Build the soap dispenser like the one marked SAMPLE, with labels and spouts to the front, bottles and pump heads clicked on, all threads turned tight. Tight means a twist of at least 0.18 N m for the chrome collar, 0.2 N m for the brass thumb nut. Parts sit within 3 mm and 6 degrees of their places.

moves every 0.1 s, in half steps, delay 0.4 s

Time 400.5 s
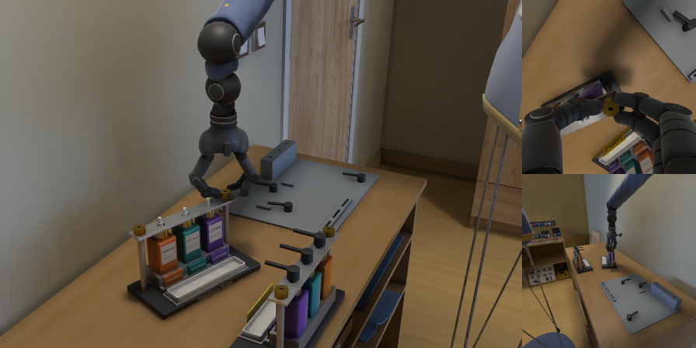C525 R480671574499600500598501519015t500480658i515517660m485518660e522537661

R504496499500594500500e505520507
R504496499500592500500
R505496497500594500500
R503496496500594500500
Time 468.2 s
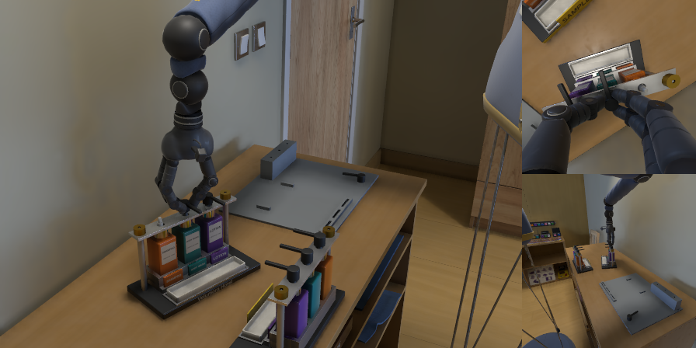C525 R460663553493600499408494461009t500484675i515514677m485517678e513542644

hold
hold
R502508498t500520491i500485494m500483494
R502498498t500505498i500496499m500496499
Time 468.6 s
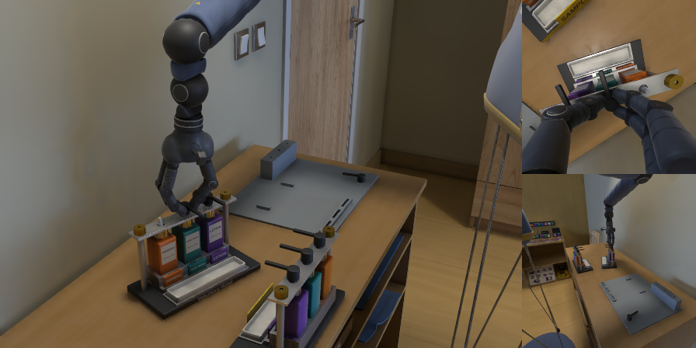C525 R460665553493600499408494461009t500484675i515514677m485517677e513543643

R502496498t500499500i500501500m500501500
R502492498t500498500i500502500m500502500
R504472499t500498500i500503500m500503500
R508452501500498500500t500496500i500506500m500505500e501472506
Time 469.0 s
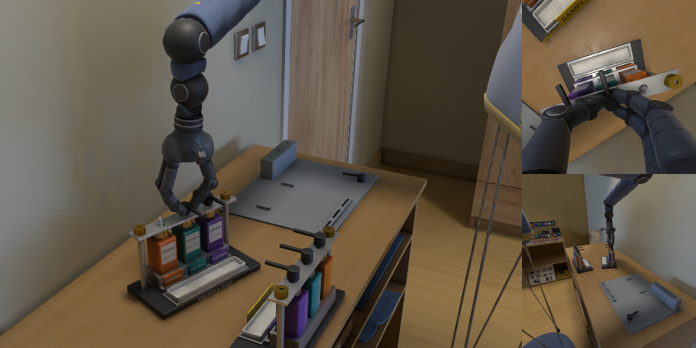C525 R460665553493600499408494461009t500484675i515514677m485517678e513543643

R529444525500490500500t500493500i500508500m500506500
R551452548502480500500
R567472567502476498500t500496501
R574490576502476498500t500498501m500501500
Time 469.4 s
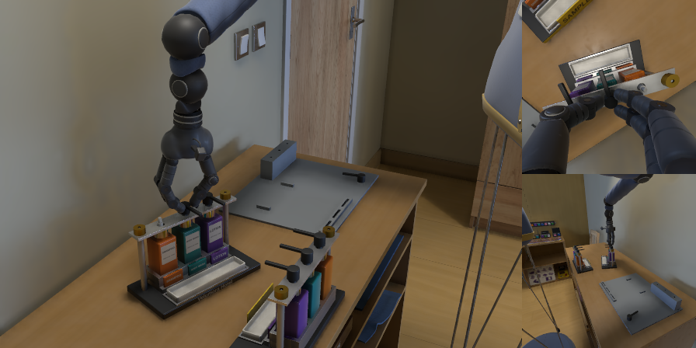C525 R460661553494600499408494461016t500481676i515517677m485520678e513542644

R575500578502476498500e548494582
R576500576503476496500e551494580
R576498574503476496500e555498579
R576498574503476496500e559494580
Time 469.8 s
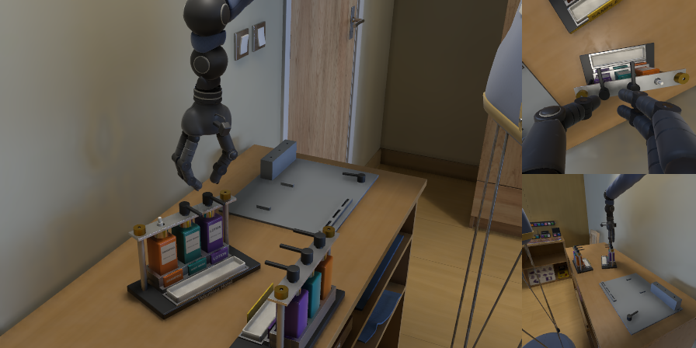C525 R472653565493600499415494447029t500474676i515525678m485526678e519535656

R578498576502476498500
R577498578502476498500
R576498576503476496500
R576498576503476496500
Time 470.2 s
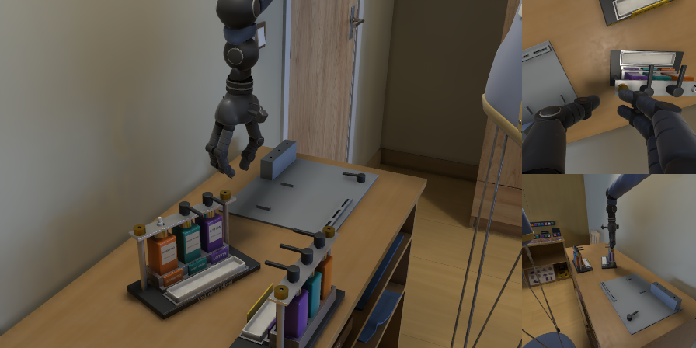C525 R488653583494600499426495432029t500473677i515525678m485526678e531534675

R576498576502478498500e582500571
R575498578502476498500e592498572
R576498576500476498500e595502567
R576498574502476498500
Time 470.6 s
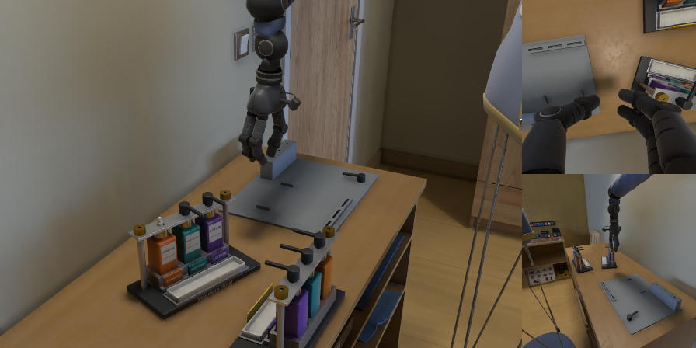C525 R505653600495600500440497420029t500473677i515525678m485526678e546533692

R576496576502476498500
R577500578503476496500
R574498576502478498500
R574498574502478498500
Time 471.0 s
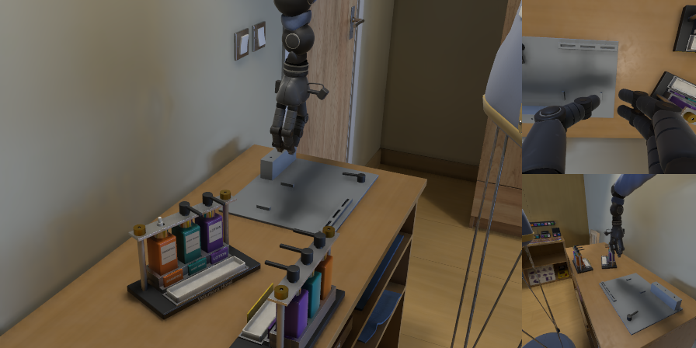C525 R521653618496600500456498410029t500473677i515525678m485526678e566533707

R576502576502476498500
R576506576500476498500
R574512574500476498500
R574520574502476498500
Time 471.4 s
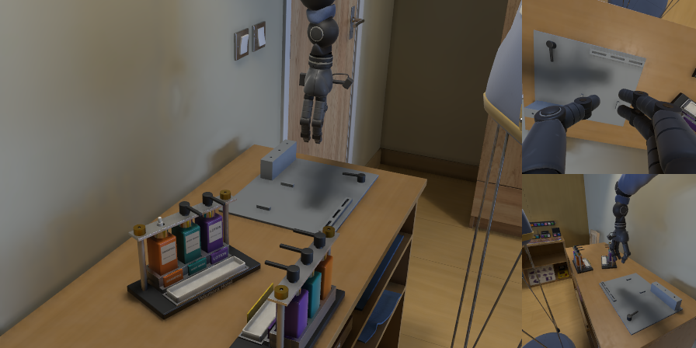C525 R538654636497600500473499404029t500473677i515525678m485526678e591535721

R570530571502476498500
R567540569502476498500e618512508
R563552564502476500500e607510502
R554564557502478500500e581508498
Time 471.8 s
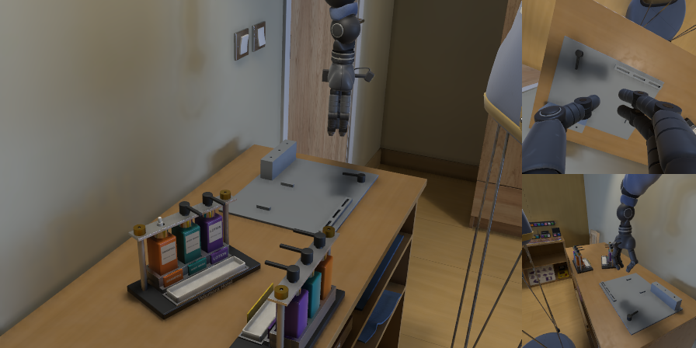C525 R554656653498600500492499400029t500473677i515525678m485526678e621538729

R547578548502476498500
R537588538500476500500
R526596526500476500500
R518594517502478500500
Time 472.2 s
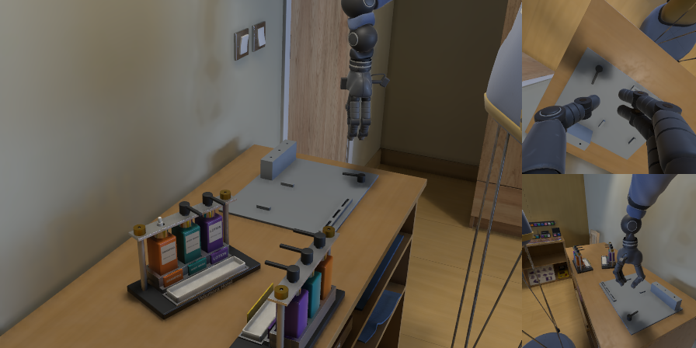C525 R569667668499600500510500401029t500473677i515525678m485526678e645540730

R509574505502484500500
R504548501500490500500
R503522496
R503504496
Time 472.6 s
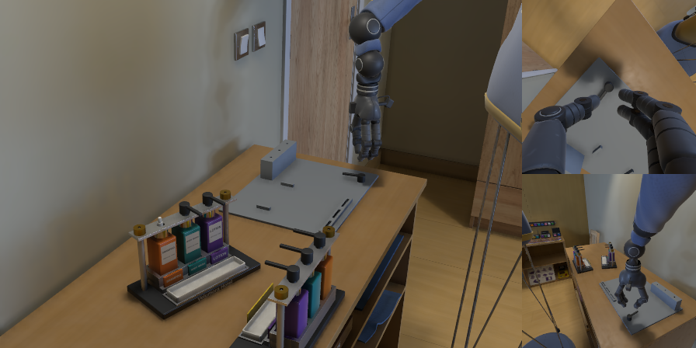C525 R576688676500600501528501404029t500473677i515525678m485526678e648540730

hold
hold
hold
hold
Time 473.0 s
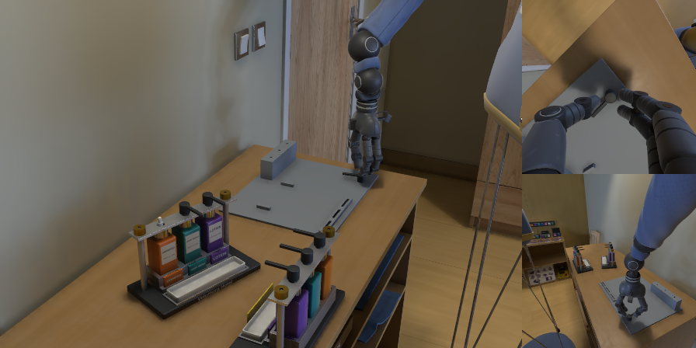C525 R576698677500600501534501406029t500473677i515525678m485526678e640541730

hold
R500512498e486498502
R500526498e471500502
R500528498e474504498
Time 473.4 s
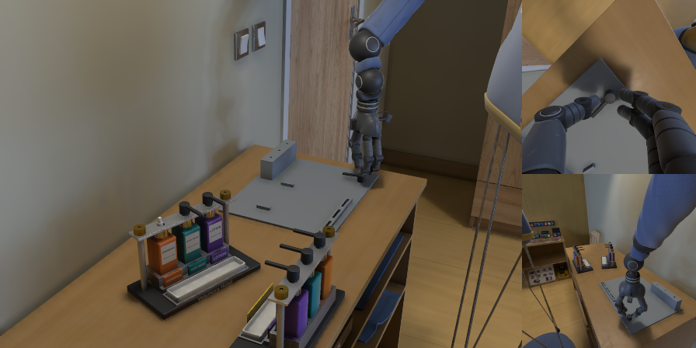C525 R577698677500600501534501406029t500473677i515525678m485526678e640541730

R502522500500498502500e484504502
R502510500
hold
hold
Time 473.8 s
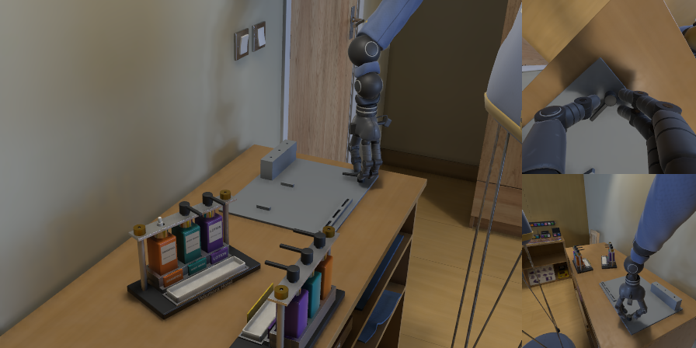C525 R576702677500600501534501406029t500473677i515525678m485526678e636541730

hold
Rt500504500i500497500m500496500
Rt500505500i500496500m500495500
Rt500505500m500495500
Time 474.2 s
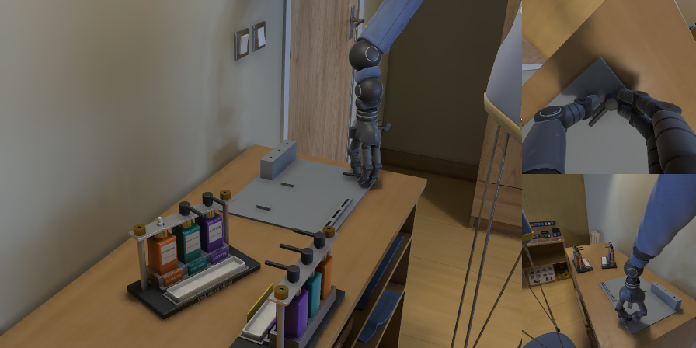C525 R576704677499600501535501406029t500473677i515525678m485526678e634541730

Rt500505500i500496500m500495500
Rt500505500i500496500m500495500
Rt500505500i500496500m500495500
Rt500501500i500496501m500499500
Ri500496501
